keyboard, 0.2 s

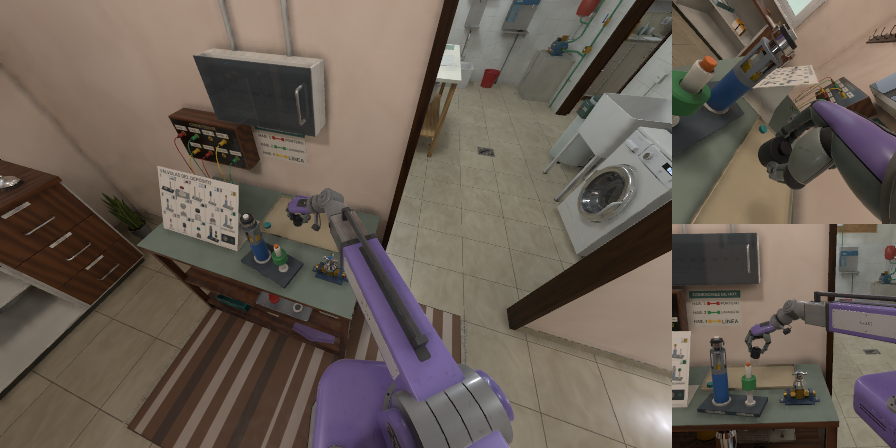R -153 675 615, -14 95 29, -93 -23 27, 33, tips 15 20 122, 24 68 123, 6 67 123, -8 29 64, -17 31 56. Base. Head 4 49. Camera 863, 0 76 65, 100 0 0

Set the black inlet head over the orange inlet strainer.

> a17 r14 s27 q8 l2 x15
